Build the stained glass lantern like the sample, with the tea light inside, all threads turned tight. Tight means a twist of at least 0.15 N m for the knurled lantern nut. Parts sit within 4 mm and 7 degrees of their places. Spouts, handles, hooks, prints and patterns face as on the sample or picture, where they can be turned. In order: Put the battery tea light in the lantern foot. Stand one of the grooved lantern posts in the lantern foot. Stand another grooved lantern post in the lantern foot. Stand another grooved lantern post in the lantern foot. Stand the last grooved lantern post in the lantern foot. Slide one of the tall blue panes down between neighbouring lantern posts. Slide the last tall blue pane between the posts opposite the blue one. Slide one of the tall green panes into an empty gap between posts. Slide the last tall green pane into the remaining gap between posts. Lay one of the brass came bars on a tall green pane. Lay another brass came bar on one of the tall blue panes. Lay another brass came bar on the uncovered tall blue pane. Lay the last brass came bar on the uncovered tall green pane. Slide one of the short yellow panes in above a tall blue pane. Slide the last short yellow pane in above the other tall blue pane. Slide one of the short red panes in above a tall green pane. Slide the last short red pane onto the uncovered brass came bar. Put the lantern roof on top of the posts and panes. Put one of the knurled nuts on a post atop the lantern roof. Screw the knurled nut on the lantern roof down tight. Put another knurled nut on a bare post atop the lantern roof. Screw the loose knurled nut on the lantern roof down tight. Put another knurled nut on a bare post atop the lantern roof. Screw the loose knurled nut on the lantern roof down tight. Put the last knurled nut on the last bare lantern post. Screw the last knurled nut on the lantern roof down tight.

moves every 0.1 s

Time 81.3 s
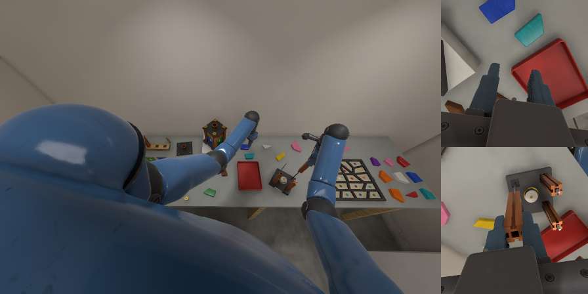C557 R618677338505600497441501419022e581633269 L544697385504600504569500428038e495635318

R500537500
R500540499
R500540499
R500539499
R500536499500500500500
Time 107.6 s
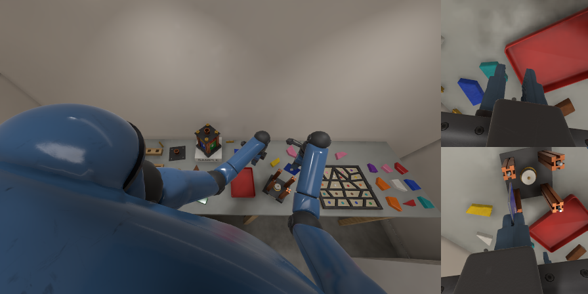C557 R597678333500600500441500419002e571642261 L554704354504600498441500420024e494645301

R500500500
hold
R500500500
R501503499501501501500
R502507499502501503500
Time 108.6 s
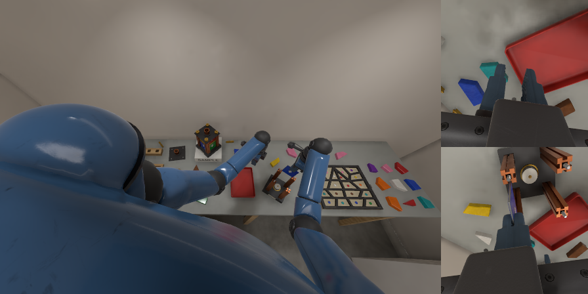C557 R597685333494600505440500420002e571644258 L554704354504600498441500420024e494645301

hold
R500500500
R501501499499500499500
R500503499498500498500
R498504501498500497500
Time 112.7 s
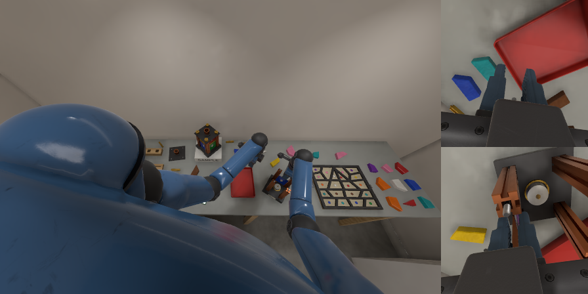C557 R597707333500600500440500420014e569644258 L547701348502600499436500424024e487650294

R497449492500502500500 L471487473501508502500
R494455483500504500507 L478491480501506502500
R489473468499507500500 L489496489
R485490457499509500503 L497499497
R486499460499509500500 L500499500500501500500
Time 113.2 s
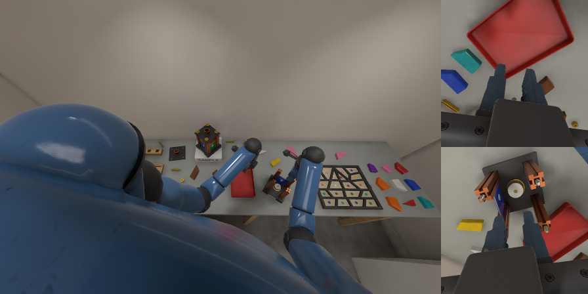C557 R592688320500600501433501426024e566650247 L537696339500600500429500430024e479654286

R489500469499507501500
R493500483 L500500500
R498501494499501500500
R500501500
hold
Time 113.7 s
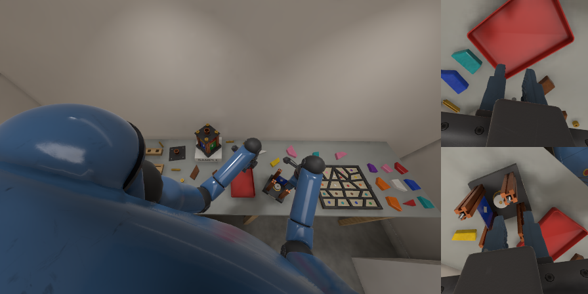C557 R589689312500600500428500430024e563653240 L537696339500600500428500430024e479654286

hold
hold
B500501502
B499506507
B498513514
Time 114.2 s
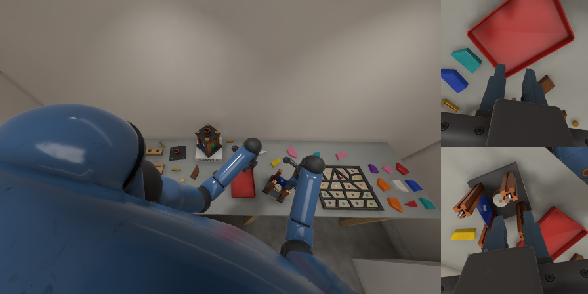C557 R589689312500600500428500430024e562653241 L537696340500600500428500430024e478654287

B497520521
B496527528
B495533535
B494538541
B492542547
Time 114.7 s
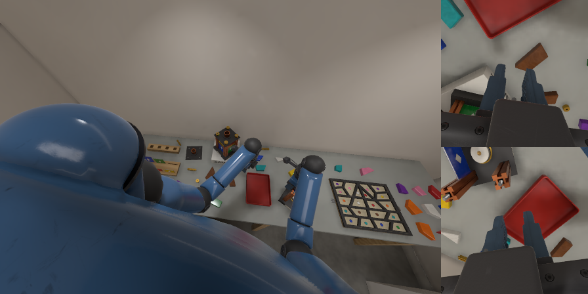C557 R589689312500600500428500430024e563653240 L537696339500600500428500430024e479654286

B491547551
B491550555
B490552557
B489554559
B489556561
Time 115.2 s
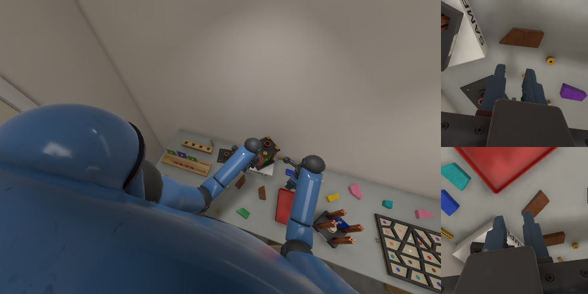C557 R589689312500600500428500430024e563653240 L537696339500600500428500430024e479654286

B490556562
B490555561
B490553559
B490551556
B491548553
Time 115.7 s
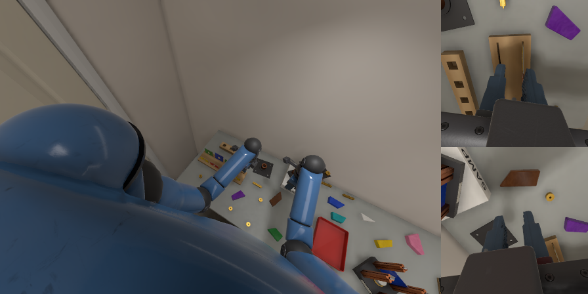C557 R589689312500600499428500430024e563653240 L537696339500600500428500430024e480654285

B492544549
B493539544
B494535538
B495530532
B497523525
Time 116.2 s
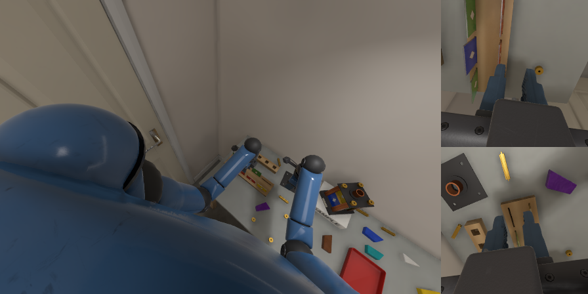C557 R590688312500600500428500430024e564653240 L537696339501600500428500430024e480654286

B498516518
B499510511
hold
hold
hold
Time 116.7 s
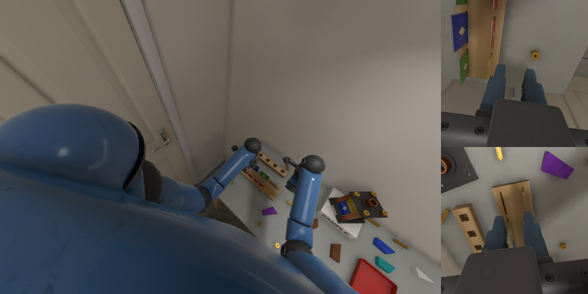C557 R590688312500600500428500430024e563653240 L537696339501600500428500430024e480654286

hold
hold
hold
L505505507
L513510513
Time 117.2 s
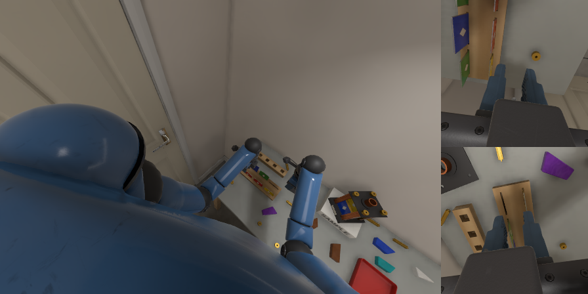C557 R590688312500600500428500430024e564653240 L539697341500600500428500430024e481653287

L522516520
L528520526
L529521529500499500500
L528521529
L522517523
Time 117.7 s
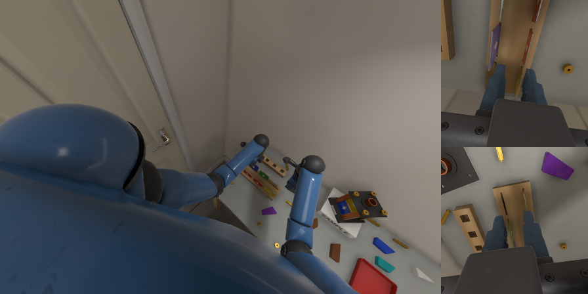C557 R589689312500600500428500430024e563653240 L552708354500600499429499430024e494645300

L516511516
L508505508
hold
L500500499
hold
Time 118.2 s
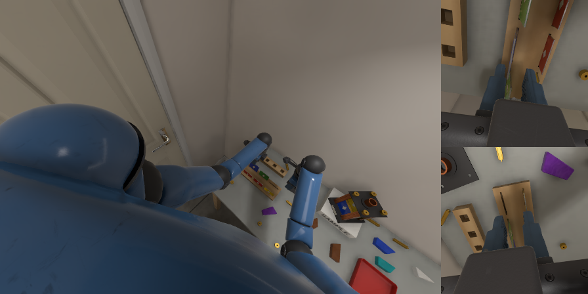C557 R589689312500600500428500430024e563653240 L557711359500600500429500430024e499641305

L500501500
L501507500
L503513499
L503518499
L501520499
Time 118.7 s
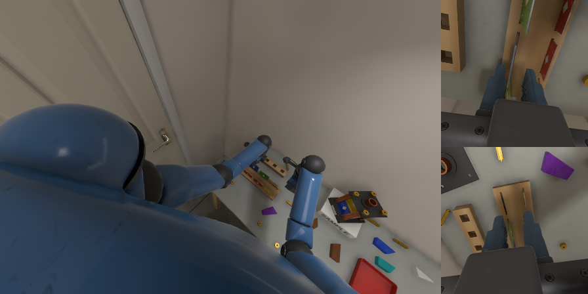C557 R589689312500600500428500430024e563653240 L558717358500600500429500430024e500640306

L500517499
L500512500
L500505500
hold
L499500500500500500476
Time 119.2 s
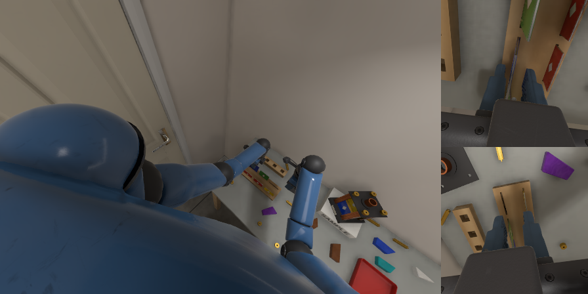C557 R589689312500600500428500430024e563653240 L558722358500600500429500430024e502638307

L500500500
hold
hold
hold
hold
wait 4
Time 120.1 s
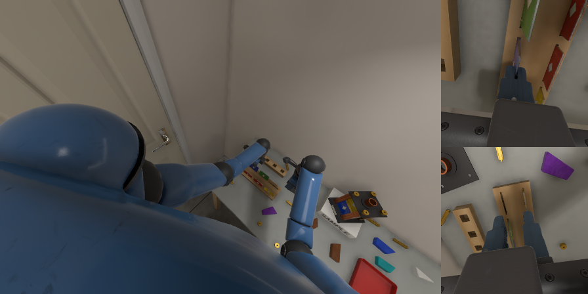C557 R589689312500600500428500430024e563653240 L558722358500600500429500430001e502638307

hold
L501500500
hold
hold
L500490500
L499479499
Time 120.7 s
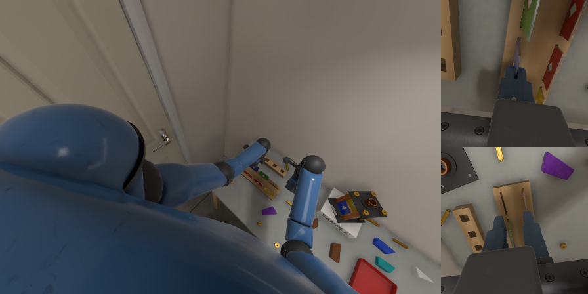C557 R589689312500600500428500430024e563653240 L558721358500600500429500430001e501639306

L497468497
L492462492
L483465484500498500500
R499501500 L474473476500496500500
R497508505 L469479471500494500500
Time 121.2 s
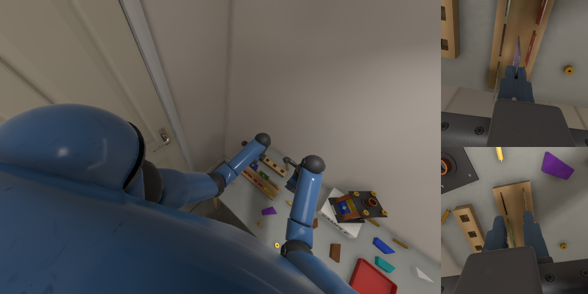C557 R589689312500600500428500430024e563653240 L551703352501600501431501428001e491647297

R493517511 L467482470499493501500
R489527519 L468483470499494501500
R486532526 L470484472499494501500
R482525534 L475488477500495501500
R478516540 L482492484500496500500
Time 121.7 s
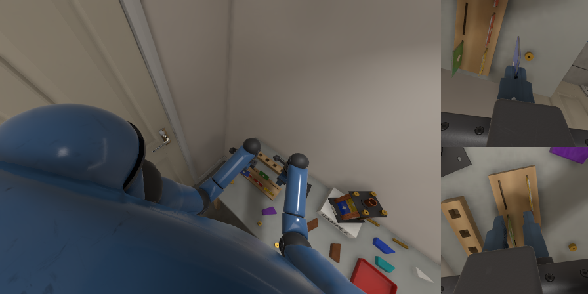C557 R583702324500600499428499430024e562650248 L534694337500600501440501420001e477655284

R477514542 L491496492
R479516539 L497499497
R484516531501499500500
R489514521
R494508510
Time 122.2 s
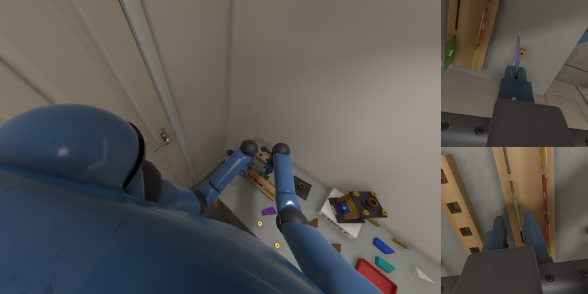C557 R573711342500600499429500430024e561641264 L532693334500600500441501419001e475655282

hold
hold
hold
R500507500
R500514501
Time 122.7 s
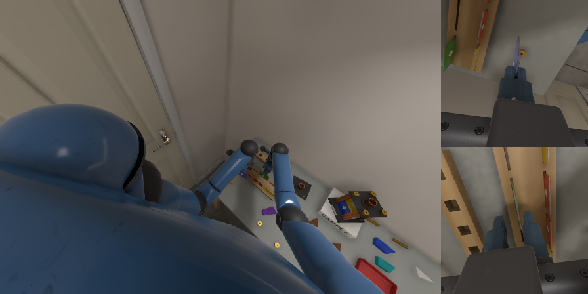C557 R573713343500600500429500430024e561641265 L532693334500600501441501419001e475655282

R499519500
R499520500
R500516500
R500511499
R500506499
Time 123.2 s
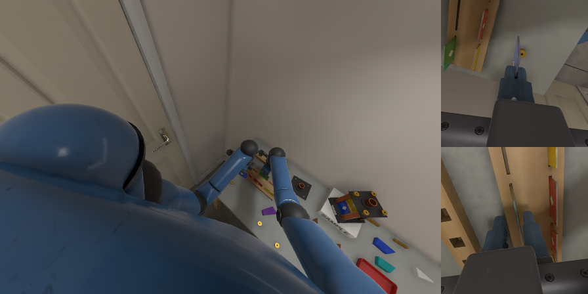C557 R572722343500600500429500430024e561639268 L532693334500600500441501419001e475655282

hold
hold
R500499500500500500476
hold
hold
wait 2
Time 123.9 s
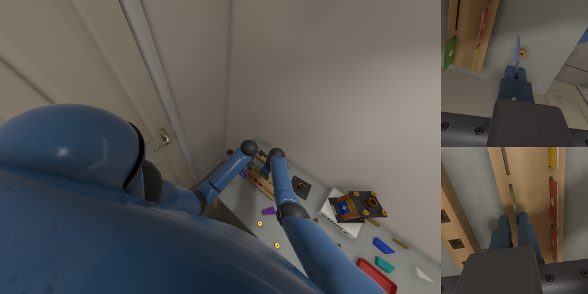C557 R572722343500600500429500430006e561639268 L532693334500600500441501419001e475655282

hold
hold
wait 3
R500489500
R501476499
R504467492
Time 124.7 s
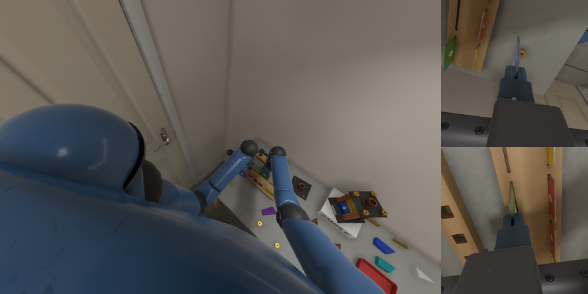C557 R572717343500600500429500430002e561640266 L532693334500600500441501419001e475655282

R509464482
R516474470
R522489460
R526497455
R526498454 L502499500
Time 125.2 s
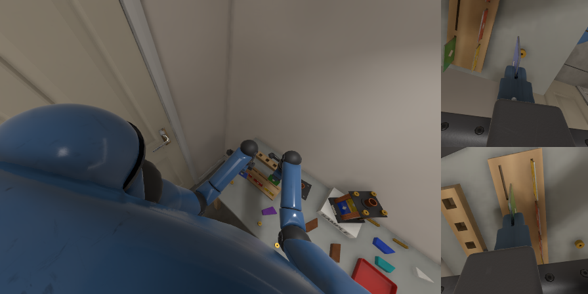C557 R582706326500600501429500430002e562650248 L532693334501600500441501419001e475655282

R525499455 L512496498
R525499455 L524492496
R525499456 L537488494
R525499456 L546485493
R526499455 L551483492
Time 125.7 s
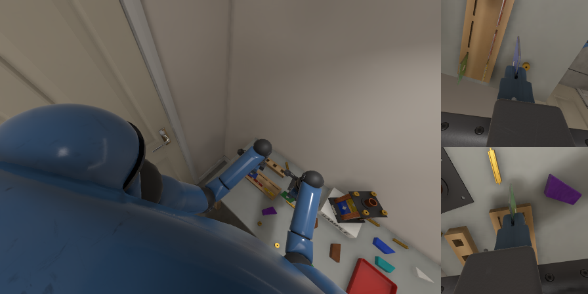C557 R596705301500600500429500430002e561656230 L548688332500600501441501419001e486652287

R526499455 L552483491
R525498456 L551483491500500500500
R524498456 L549483492
R524498456 L540486494
R524498458 L529490495
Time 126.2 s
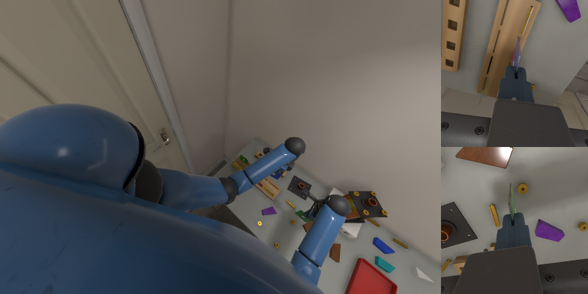C557 R609704277500600501429500430002e556657217 L574680327499600501441500419001e506642292

R519499466 L515495498
R514499475 L504498500
R507499487
hold
hold
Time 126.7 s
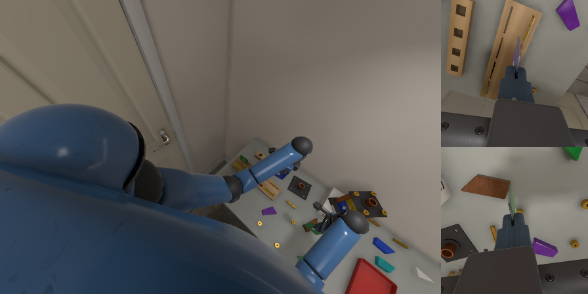C557 R616704265500600500429500430002e555657215 L578678327500600501441500419001e509640293

hold
hold
hold
B500498498
B500493494
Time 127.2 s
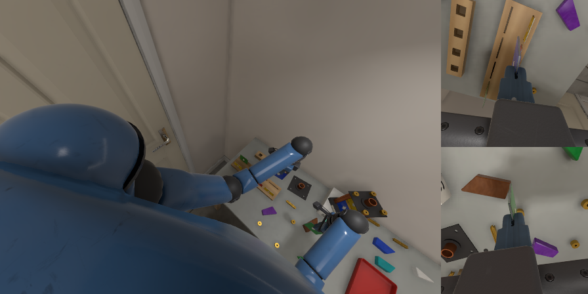C557 R616704265500600500429500430002e555657215 L578678327500600500441500419001e509640292

B500487487
B500481480
B500474473
L503499497500500501500 B499468467
B499463462
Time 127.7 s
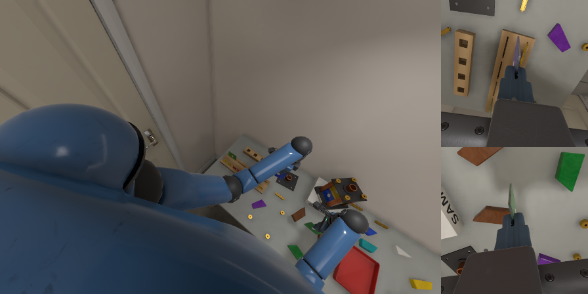C557 R616704265500600500429500430002e556657214 L578678326500600500441500419001e509640292

B499459457
B498455452
B498451449
B498448446
B498446443
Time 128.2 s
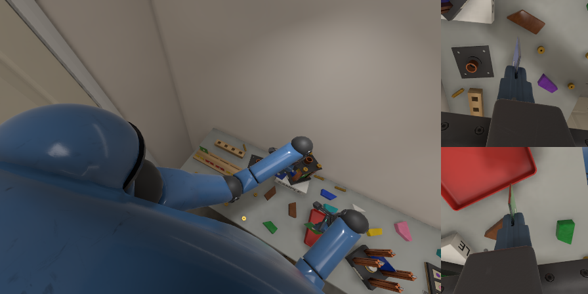C557 R616704265500600500429500430002e555657214 L578678326500600500441500419001e509640292

B497445441
B497444442
L499499499 B497444442
B497445443
B498448444
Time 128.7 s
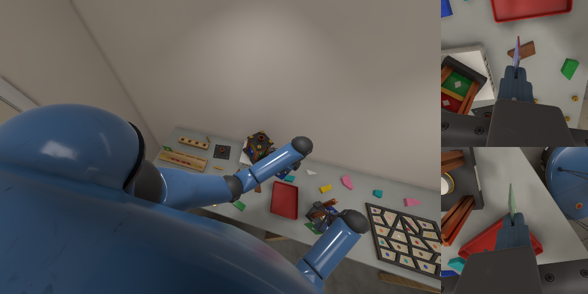C557 R616704265500600500429500430002e554657215 L578678327499600500441500419001e508640293

B498450447
B498453450
B498457455
B499462460
B500467465
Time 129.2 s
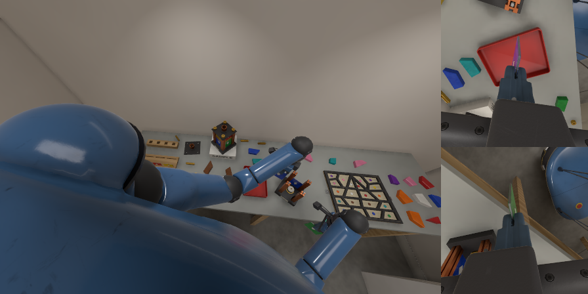C557 R615704265500600500429500430002e554657215 L578678327499600500441500419001e508640293

B500472470
B500478477
B500485484
B500491490
hold
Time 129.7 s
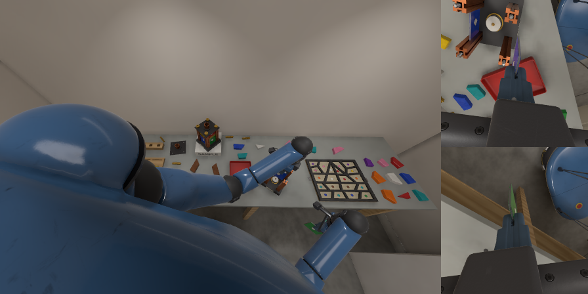C557 R615704266500600500429500430002e554657215 L578678327499600500441500419001e508640293

hold
L504499506
L510499511
L509500507
hold
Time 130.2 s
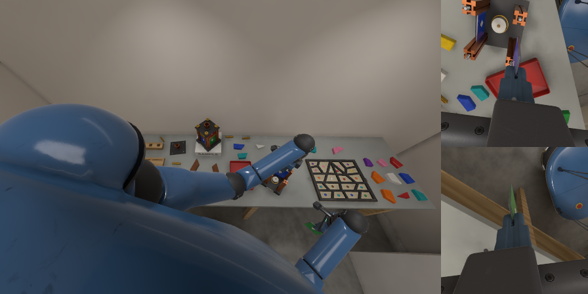C557 R616704265500600500429500430002e555657215 L581678330500600500441500419001e512637294

L501499499
hold
hold
hold
hold
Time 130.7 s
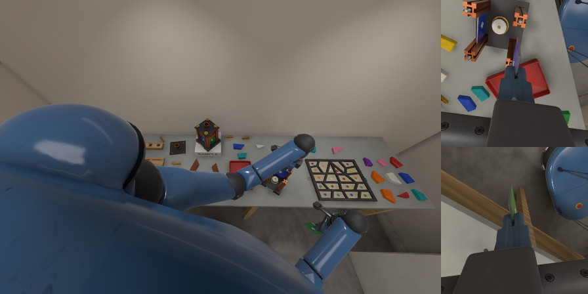C557 R616704265500600500429500430002e555657215 L581678330500600500441500419001e512637295

L500500500
hold
hold
hold
hold
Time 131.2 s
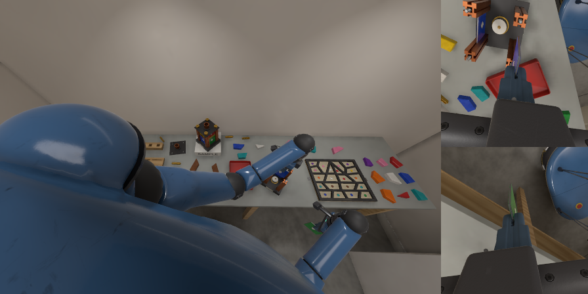C557 R616704265500600500429500430002e555657215 L581678330500600500441500419001e511637295

L502503498499500498500
L504506497498500497500
L503510497497500496500
L501512499497500496500
L499510500
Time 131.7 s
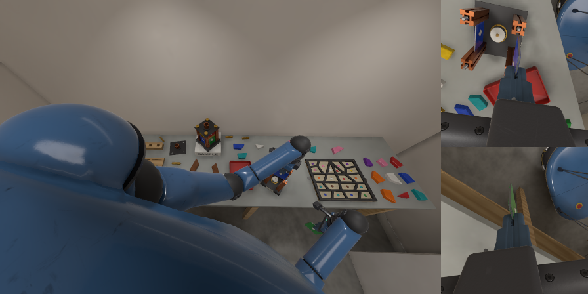C557 R616704265500600500429500430002e555657215 L582683329505600496441500419001e510639295

L500507501
L500505500
hold
L499501500
hold
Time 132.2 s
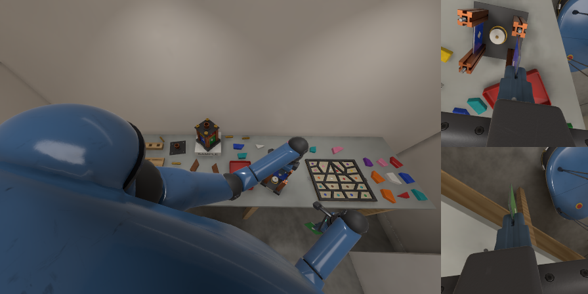C557 R616704265500600500429500430002e555657215 L582685329505600496441500419001e509639295

L499503500502500502500
L500505499503500504500
hold
hold
L499500501
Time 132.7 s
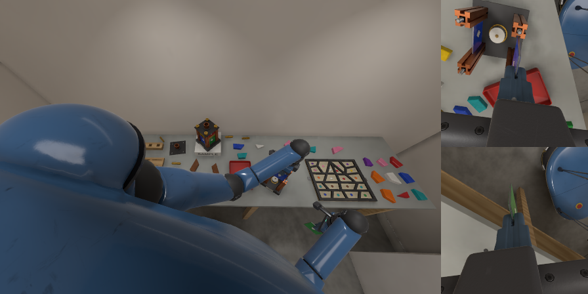C557 R616704265500600500429500430002e555657215 L582687329502600498441500419001e510639294

hold
L499500500
L500504500502500502500
L501509500502500503500
L500515500
